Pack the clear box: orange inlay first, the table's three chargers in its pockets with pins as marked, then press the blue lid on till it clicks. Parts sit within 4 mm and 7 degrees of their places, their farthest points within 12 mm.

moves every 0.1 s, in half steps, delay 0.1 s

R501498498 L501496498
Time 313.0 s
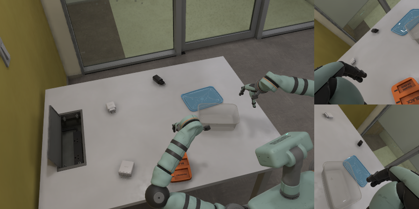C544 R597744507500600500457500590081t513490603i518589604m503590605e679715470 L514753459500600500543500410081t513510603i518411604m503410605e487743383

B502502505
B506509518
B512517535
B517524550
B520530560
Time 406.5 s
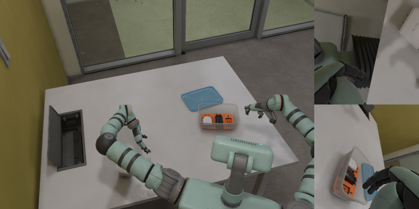C544 R611776511512595529413496549048t513509605i518569606m503570605e650737420 L466797483555583502492503600081t513510603i518411604m503410606e434735437

L412536465501522496500
L415536466501522496500
L417536466503522495500
L424534468503520495500
L435528474501516498500
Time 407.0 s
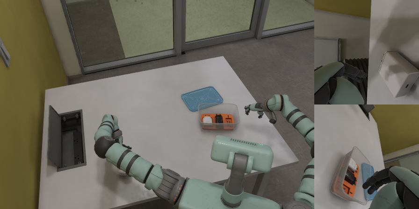C544 R611776511512595529413496549048t513509605i518569606m503570605e650737420 L444807475560580494509501600081t513510603i518411604m503410606e433738437

L453520479502512499500
L469512485502508499500
L485504491500504500500
hold
hold
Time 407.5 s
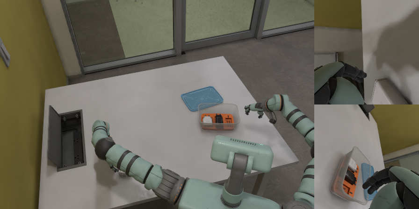C544 R611776511512595529413496549048t513509605i518569606m503570605e650737420 L432812470561579488519500598081t513510603i518411604m503410606e433741437

hold
hold
R501496496
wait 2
L505510497
L509522494
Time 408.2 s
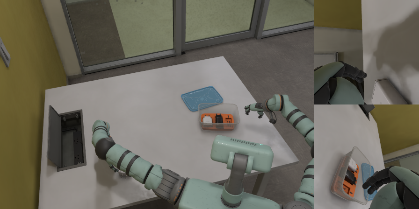C544 R611776511512595529413496549048t513509605i518569606m503570605e650737420 L432813470561579488519500598081t513510603i518411604m503410606e433741437

R501498496 L511528493
L513528495
L513526495
L511522495
L505510497
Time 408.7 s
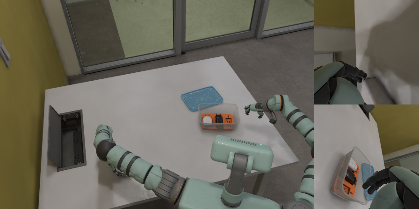C544 R611776511512595529413496549048t513509605i518569606m503570605e650737419 L435821469561579488519500598081t513510603i518411604m503410606e433745438

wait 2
Lt500493501i500502501m501503500
Lt500491501i500504501m501505500
L503498495500502500500i500504501
Lt500494500i500505500m500504500
L501496498t500501500i500505500m500504500
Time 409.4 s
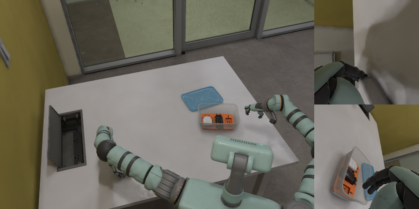C544 R611776511512595529413496549048t513509605i518569606m503570605e650737419 L436822469560579488520500598076t513503604i518415605m504414605e433746439

Lt500501500i500499500m500504500
Li500499501m500505500
Lt500497501i500501501m500499500
Lt500484501i500512501m500503500
Lt501470500i499520501m500508500
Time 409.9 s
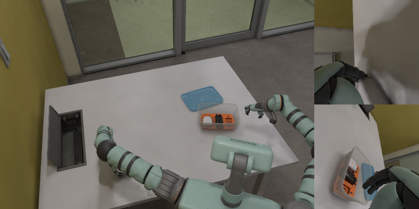C544 R611776511512595529413496549048t513509605i518569606m503570605e650737419 L436822469560579488520500598075t513504604i518415606m504418605e433746439

Lt502462496i499524500m500513499
Lm500513499
Li499524500m500513500
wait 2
L501482498
L503464497
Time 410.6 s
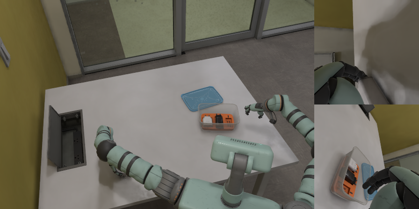C544 R611776511512595529413496549048t513509605i518569606m503570605e650737419 L436822469561579488520500598069t513500605i517419606m504418605e433746439

L510442499504504501500
L521428503508508500500
L544438511514518496500
L565456518517526495500
L574468522521528494500
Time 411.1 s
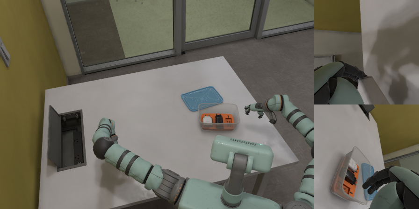C544 R611776511512595529413496549048t513509605i518569606m503570605e650737419 L441809471560579488527494596069t513500605i517418605m504418605e432736435

L576470522522530496500
L573472520522530496500
L573472520523528494500
L573472520523528494500
R501496496 L573470520524528496500
